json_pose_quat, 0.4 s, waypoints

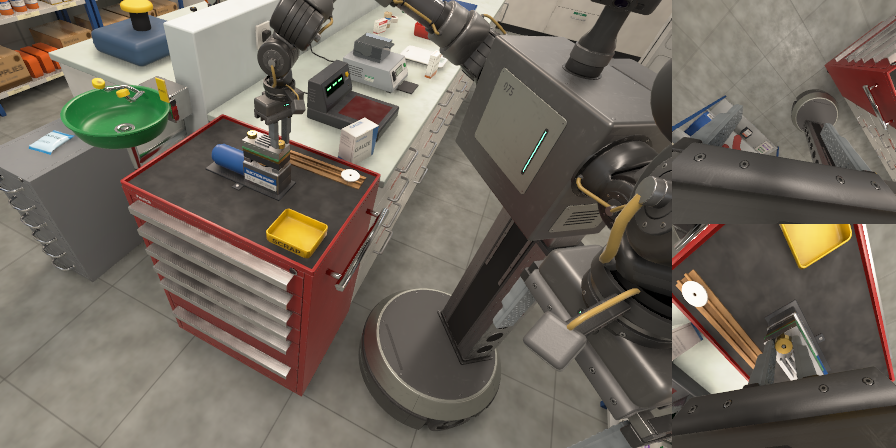R 583 -220 1049, 0 0 -100, 82 57 0, 24. L 420 478 1256, 0 0 -100, 0 -100 0, 110. Camera 664 564 1576, -22 -66 -72, -97 21 10
{"right": {"position": [0.583, -0.220, 1.049], "rotation": [0.001, -0.463, -0.886, 0.001], "gripper": 0.024}, "left": {"position": [0.420, 0.478, 1.256], "rotation": [0.000, 1.000, 0.000, 0.000], "gripper": 0.110}}

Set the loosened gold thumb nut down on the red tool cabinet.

{"right": {"position": [0.583, -0.220, 1.061], "rotation": [-0.001, -0.454, -0.891, 0.002], "gripper": 0.000}}
